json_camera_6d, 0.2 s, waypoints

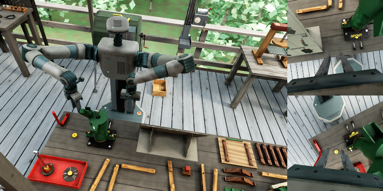R -433 84 1241, -7 69 72, 74 52 -43, 46. L -100 112 1339, -11 82 56, -99 -16 4, 40. Base. Camera 1206, 8 -69 -72
{"right": {"position": [-0.433, 0.084, 1.241], "rotation": [0.672, -0.503, 0.544, 0.738, 0.519, -0.431], "gripper": 0.046}, "left": {"position": [-0.100, 0.112, 1.339], "rotation": [-0.121, 0.553, -0.825, -0.987, -0.156, 0.040], "gripper": 0.040}, "base": [0.000, 0.000, 0.000]}

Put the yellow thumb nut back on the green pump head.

{"right": {"position": [-0.460, 0.139, 1.265], "rotation": [0.503, -0.596, 0.626, 0.861, 0.406, -0.306], "gripper": 0.045}, "left": {"position": [-0.099, 0.112, 1.339], "rotation": [-0.121, 0.553, -0.824, -0.987, -0.156, 0.040], "gripper": 0.040}, "base": [0.000, 0.000, 0.000]}
